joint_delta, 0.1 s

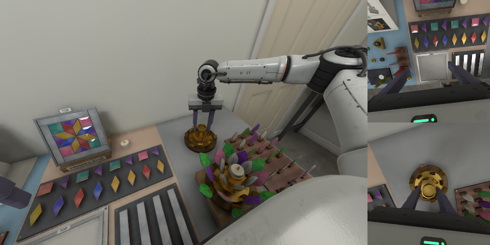R joints 108 53 -113 96 -80 81 66, 481 -299 79, -1 0 -100, -43 -90 0, 52. L joints 119 64 -93 120 -66 103 -121, 350 270 219, 0 0 -100, 0 -100 0, 128. Torso joints 309. Base. Camera 146 -38 478, 67 -33 -66, -44 -90 0

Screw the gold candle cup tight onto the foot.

R501503498501502496228500 B500500500
